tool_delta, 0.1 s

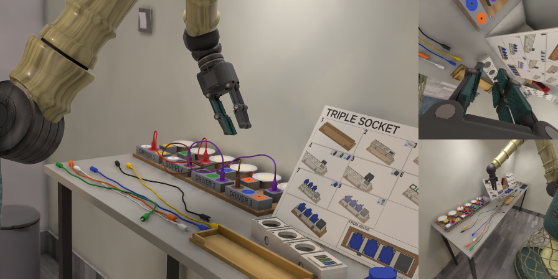R 77 347 1586, 39 84 -38, 81 -51 -29, 28. Camera 1422, 1 24 97, 100 -4 0

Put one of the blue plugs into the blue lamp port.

R466484511493489484500
